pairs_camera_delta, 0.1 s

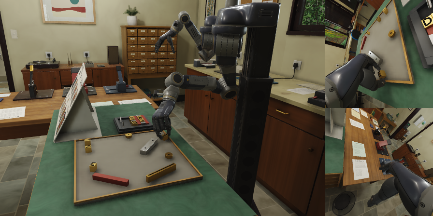R 17 -370 1519, -2 95 32, -96 -11 27, 96, tips 15 -12 123, 21 106 124, 4 106 125, -13 107 122, -28 104 102. L 9 110 973, 22 97 9, 68 -22 69, 17, tips 15 -24 124, 15 -70 126, 6 -43 74, -10 -40 66, -21 -39 59. Base. Camera 446, 2 -95 -32

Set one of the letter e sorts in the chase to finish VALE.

R: position x=+0 y=+0 z=+0 thumb thumb_x=+0 thumb_y=+0 thumb_z=+0 | L: position x=+0 y=+0 z=+0 grip=-8 thumb thumb_x=+0 thumb_y=-5 thumb_z=+0 index index_x=+0 index_y=+6 index_z=+0 middle middle_x=+0 middle_y=+0 middle_z=+0 ring ring_x=+0 ring_y=+0 ring_z=+0 little little_x=+0 little_y=+0 little_z=+0 | base forward=+0 left=+0 turn_left=+0.0
